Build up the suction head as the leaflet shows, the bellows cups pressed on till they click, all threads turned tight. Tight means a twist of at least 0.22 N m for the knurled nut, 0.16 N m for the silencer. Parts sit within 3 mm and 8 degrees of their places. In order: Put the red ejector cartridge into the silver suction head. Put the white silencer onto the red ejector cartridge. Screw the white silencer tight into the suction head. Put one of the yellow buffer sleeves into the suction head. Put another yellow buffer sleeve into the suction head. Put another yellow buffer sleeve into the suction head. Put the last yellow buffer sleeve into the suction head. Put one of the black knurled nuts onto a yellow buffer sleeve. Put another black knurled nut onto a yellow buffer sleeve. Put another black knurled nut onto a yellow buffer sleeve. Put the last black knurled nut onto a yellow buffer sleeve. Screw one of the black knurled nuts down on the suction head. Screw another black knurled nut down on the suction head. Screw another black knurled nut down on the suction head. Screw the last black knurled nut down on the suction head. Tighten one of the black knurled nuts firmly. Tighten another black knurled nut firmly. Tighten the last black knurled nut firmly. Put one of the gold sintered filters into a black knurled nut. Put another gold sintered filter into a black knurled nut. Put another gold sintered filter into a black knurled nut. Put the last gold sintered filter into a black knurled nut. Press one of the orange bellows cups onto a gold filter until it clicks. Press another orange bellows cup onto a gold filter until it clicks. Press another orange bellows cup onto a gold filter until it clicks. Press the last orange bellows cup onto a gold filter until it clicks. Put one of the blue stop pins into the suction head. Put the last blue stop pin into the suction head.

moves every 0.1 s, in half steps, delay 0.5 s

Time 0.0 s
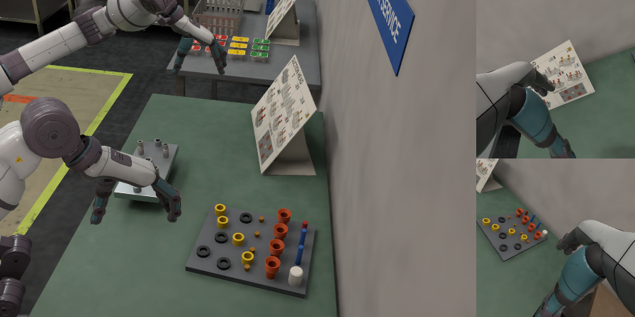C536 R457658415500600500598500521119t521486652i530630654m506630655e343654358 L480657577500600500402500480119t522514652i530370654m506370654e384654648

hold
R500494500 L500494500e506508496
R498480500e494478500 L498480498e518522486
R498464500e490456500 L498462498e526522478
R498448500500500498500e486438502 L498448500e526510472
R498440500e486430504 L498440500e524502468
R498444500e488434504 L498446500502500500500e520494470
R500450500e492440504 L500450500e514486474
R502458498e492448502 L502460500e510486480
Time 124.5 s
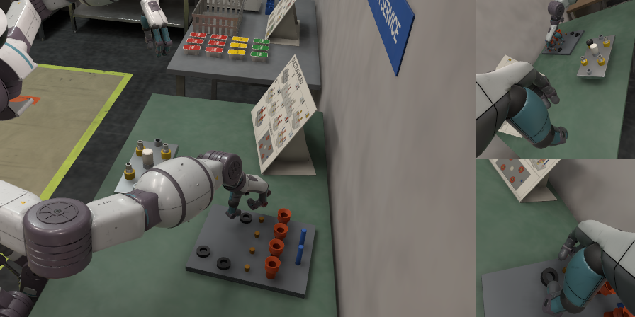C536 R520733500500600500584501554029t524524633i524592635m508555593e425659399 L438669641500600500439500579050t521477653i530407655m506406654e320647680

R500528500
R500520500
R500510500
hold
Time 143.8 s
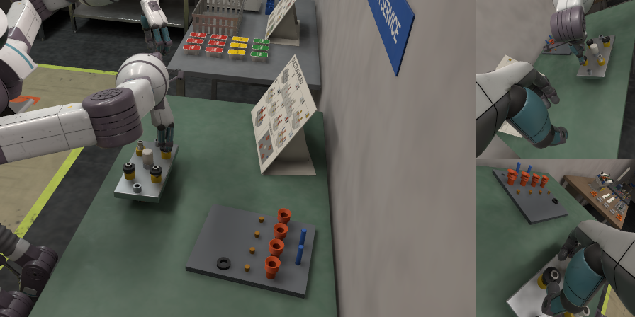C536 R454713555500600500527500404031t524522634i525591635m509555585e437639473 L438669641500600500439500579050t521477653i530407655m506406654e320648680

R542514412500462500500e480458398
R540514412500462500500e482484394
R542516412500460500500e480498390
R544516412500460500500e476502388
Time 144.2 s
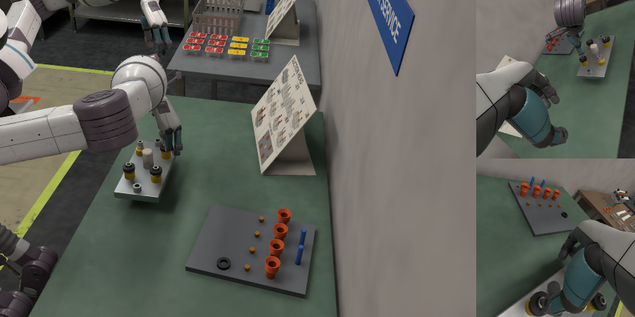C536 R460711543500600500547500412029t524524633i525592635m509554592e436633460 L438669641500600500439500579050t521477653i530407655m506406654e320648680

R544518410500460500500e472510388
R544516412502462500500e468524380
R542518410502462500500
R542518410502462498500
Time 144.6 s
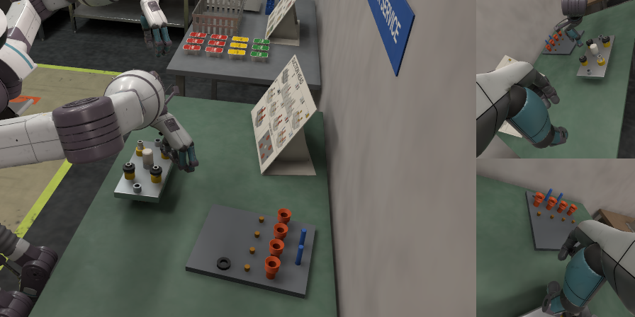C536 R470715523500600500572500431029t524524633i525592635m509554593e432626434 L438669641500600500439500579050t521477653i530407655m506406654e320648680

R544516410500460498500
R544516412500460500500e448518400
R544518412502460500500e446520408
R544518412502462500500e444520412
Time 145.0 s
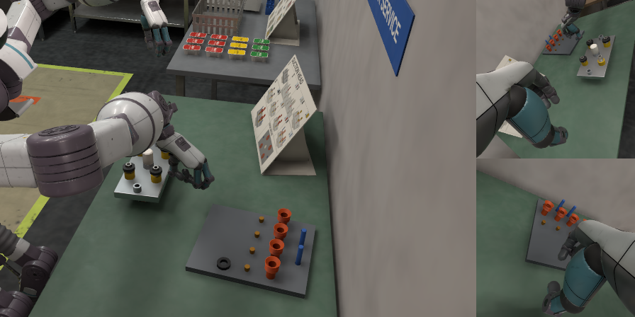C536 R479718505499600500588500453029t524524633i525592635m509554593e426630411 L438669641500600500439500579050t521477653i530407655m506406654e320648680

R544520410502462500500e444524418
R544518410502460498500e444522426
R544518412502460498500
R542516412502462500500
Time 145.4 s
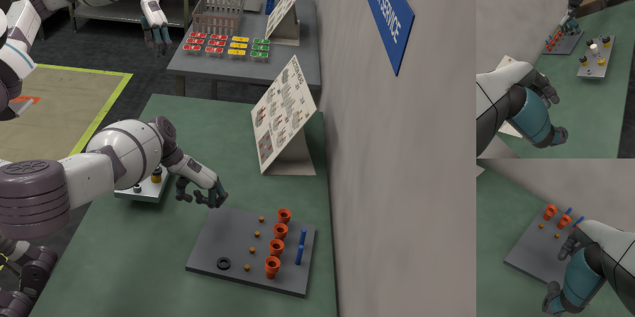C536 R486721490500600499597500476029t524524633i525592635m509554593e419633396 L438669641500600500439500579050t521477653i530407655m506406654e320648680

R540516418502464500500
R534520434502470500500e472518468
R524526456502478500500e486512484
R514530476
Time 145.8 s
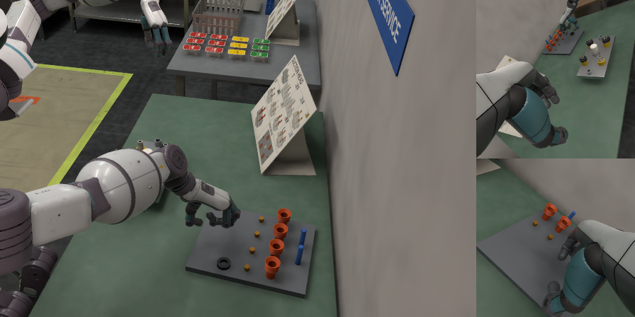C536 R496725470500600499600500508029t524524633i525592635m509554593e405637377 L438669641500600500439500579050t521477653i530407655m506406654e320648680

R506534490
R504518496
hold
hold
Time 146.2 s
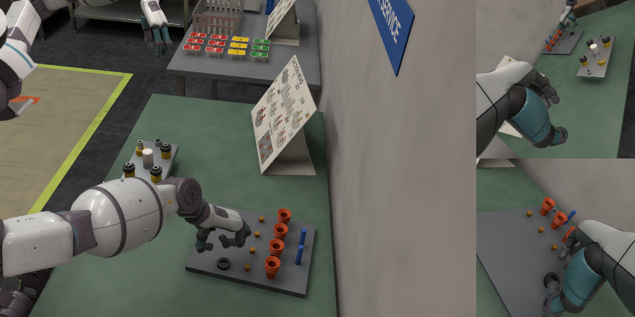C536 R502728457500600500596500527029t524524633i525592635m509554593e400641371 L438668641500600500439500579050t521477653i530407655m506406654e320648680

hold
hold
R498510500500498500500
R498520498
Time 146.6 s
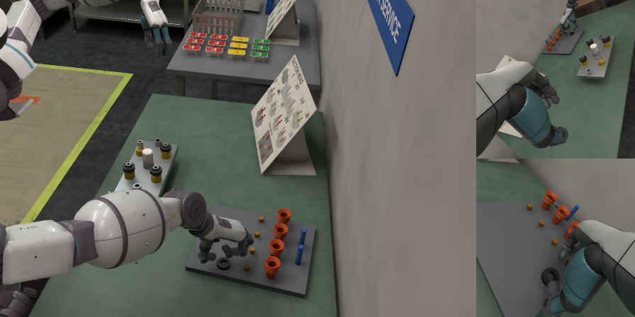C536 R504733455500600500595500530029t524524633i525592635m509554593e400643370 L438669641500600500439500579050t521477653i530407655m506406654e320648680

R498528498
R500530498
R500526500
R500520500
hold
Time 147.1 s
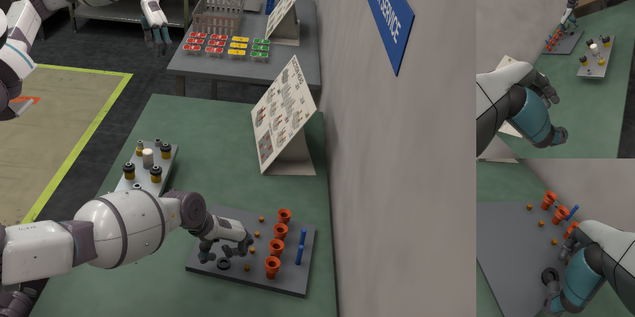C536 R503734455500600500595500531029t524524633i525592635m509554593e400645369 L438669641500600500439500579050t521477653i530407655m506406654e320648680

hold
hold
Rt500503500i500497500
Rt500504500i501496500
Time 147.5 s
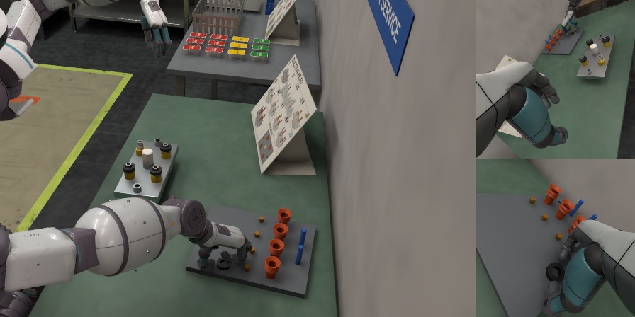C536 R503740455500600500595500531029t524524633i525592635m509554593e401647370 L438669641500600500439500579050t521477653i530407655m506406654e320648680

Rt500504500i501496500
Rt500504500i501496501
Rt500504500i500496501
Ri500496500
Rt499503500i500495500
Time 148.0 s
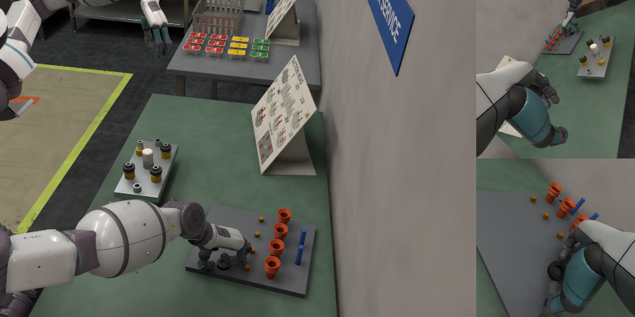C536 R503741455500600500595500531027t524525633i525590635m509554593e401648370 L438669641500600500439500579050t521477653i530407655m506406654e320648680

Rt500498500i500499500
Rt500500499i500498499m500500499
Rt501503498i501496498m500499496
Rt501506498i501495498
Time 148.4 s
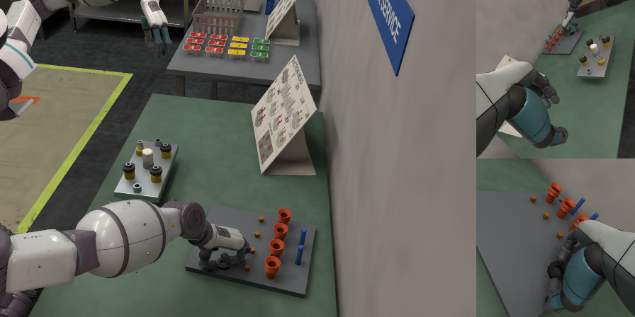C536 R503741455500600500595500531021t525529633i526586635m509554593e401648370 L438669641500600500439500579050t521477653i530407655m506406654e320648680

Rm500500496
R500492500t500505499i501494499m500500496e500490502
R498476502m500500496e498480502
R492456512500498500500t500505499m500500496
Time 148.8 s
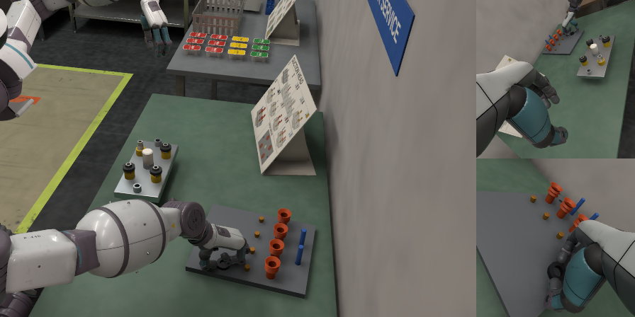C536 R503741455500600500595500531019t524529633i525584635m509554593e401648370 L438669641500600500439500579050t521477653i530407655m506406654e320648680

R482444526500494500500m500500496
R470434546500488500500
R458434566500484502500i501494498m500500496e500460510
R450434578500482502500e504454516
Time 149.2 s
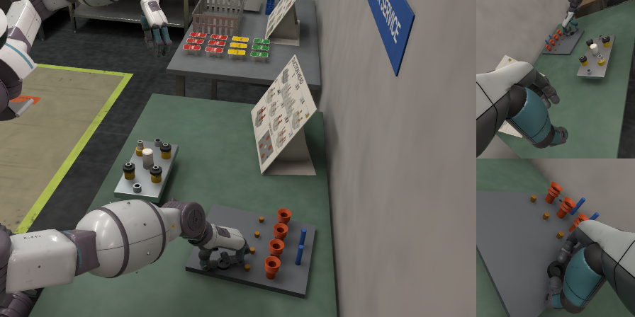C536 R503740455500600500595500531017t525532633i526583635m509554588e401647370 L438669641500600500439500579050t521477653i530407655m506406654e320648680

R446436582498482500500
R446434582500482500500t501506498m500501498
R446436582500482502500
R448436582500480502500e510460524
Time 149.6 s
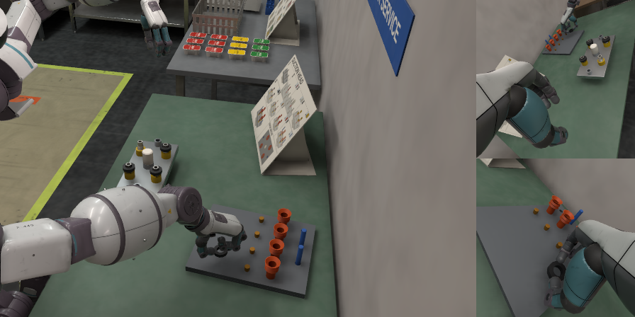C536 R500730460501600501594499535016t524532634i526583635m509554583e399642369 L438669641500600500439500579050t521477653i530407655m506406654e320648680

R448438584500480502500e512458528
R446442584500480502500e514462530
R442448588500480502500e516464532
R442456590500480500500e520468536
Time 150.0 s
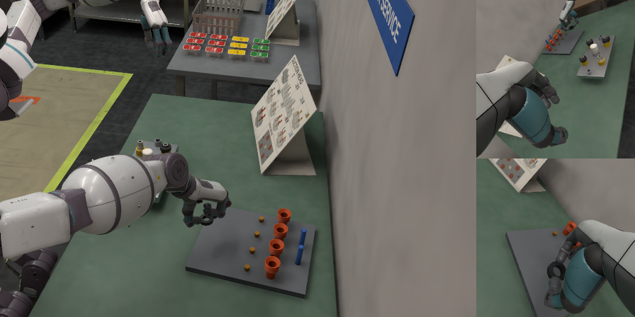C536 R490717476501600500589499546016t524532634i526582635m509554580e400634372 L438669641500600500439500579050t521477653i530407655m506406654e320648680

R440466594502480500500e524472542
R440476594502480502500e528478546
R438484596500480502500e532480550
R436494598500480500500e536484558
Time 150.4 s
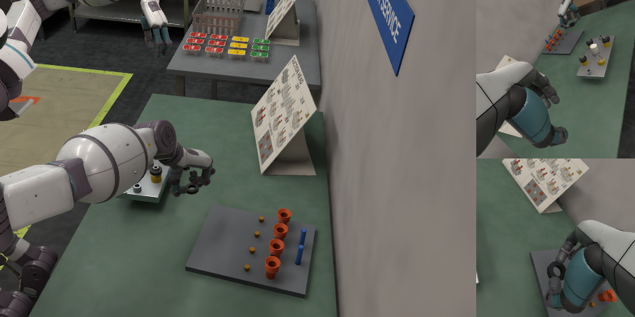C536 R477703494500600500581500559017t525532634i526583635m509555579e403624380 L438669641500600500439500579050t521477653i530407655m506406654e320648680

R436504598500480500500e538486562
R436514598502480500500e540492566
R438518596502482500500e542500570
R438522596500482500500e542500574
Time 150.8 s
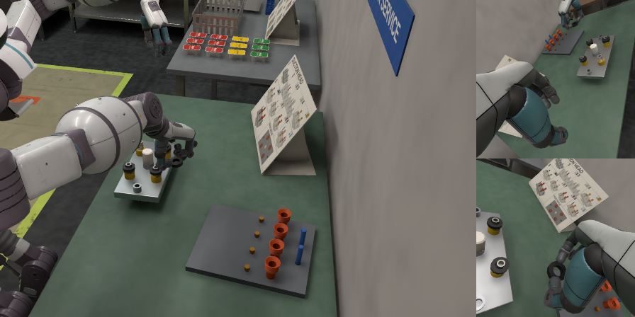C536 R466697511500600500573500568017t525532634i526583635m509555579e407620386 L438669641500600500439500579050t521477653i530407655m506406654e320648680

R438524594500482502500e540500580
R442522590502482502500
R448520580502484500500
R460520562502486500500
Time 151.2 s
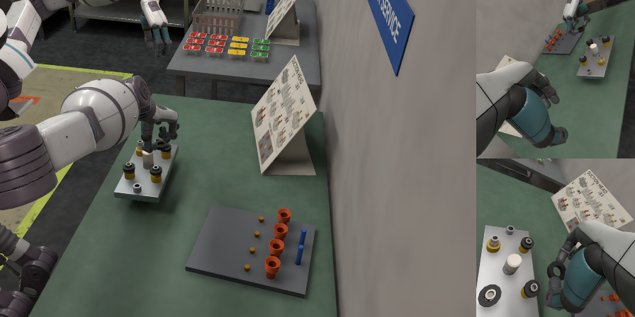C536 R453697530501600500563500578017t525532634i526583635m509555579e415617399 L438669641500600500439500579050t521477653i530407655m506406654e320648680

R472522542500490500500
R484528526e514510528
R490534514502498500500e512518518
R496538506e510520510
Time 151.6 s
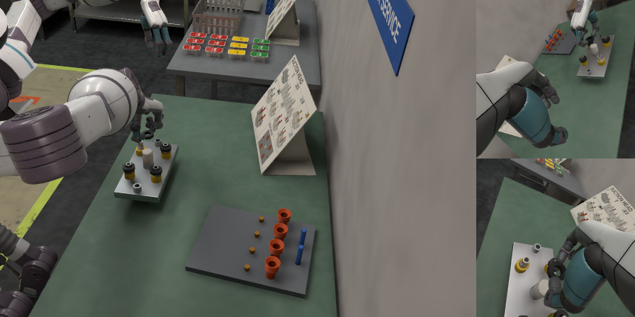C536 R441701549500600499553501585017t525532634i526583635m509555579e423617415 L438669641500600500439500579050t521477653i530407655m506406654e320648680

R498536502e510524506
R500526500
R500514500
hold
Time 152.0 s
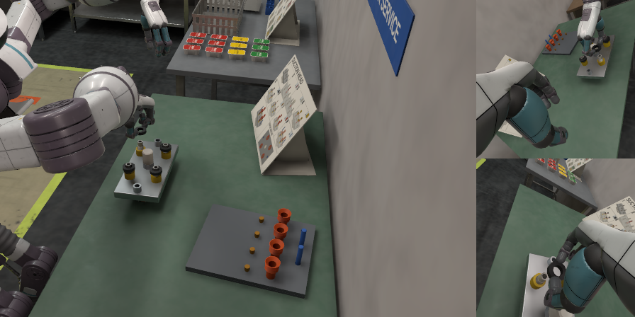C536 R435706559500600499546501589017t525532634i526583635m509555579e427619425 L438669641500600500439500579050t521477653i530407655m506406654e320648680

hold
hold
R500502498498500502500
hold
